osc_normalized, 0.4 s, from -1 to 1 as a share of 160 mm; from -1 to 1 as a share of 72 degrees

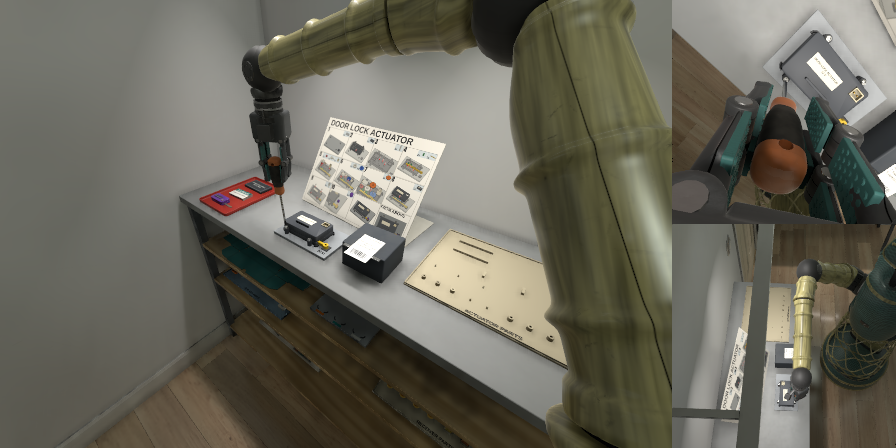R 826 15 205, 1 -1 -100, -34 -94 1, 30. Base. Camera 138 -16 490, 82 -15 -55, -17 -98 0

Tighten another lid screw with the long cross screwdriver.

[-0.015, 0.009, -0.004, 0.001, 0.011, 0.677, 1.00, 0.000, 0.000, 0.000]
